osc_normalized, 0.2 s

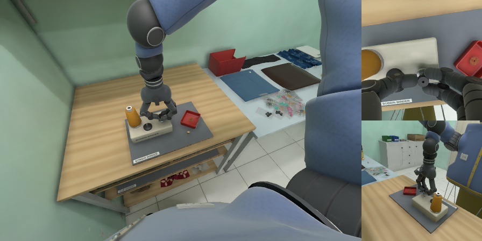R 525 -22 93, 0 0 -100, -6 -100 0, 7, tips 0 -17 158, 15 14 160, -15 12 159. Camera 129 -21 545, 61 -14 -78, -23 -97 0

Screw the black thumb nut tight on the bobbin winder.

[0.005, 0.001, 0.005, 0.000, 0.002, -0.584, 1.00, 0.000, 0.000, 0.000, 0.000, 0.000, 0.000, 0.000, 0.000, 0.000]
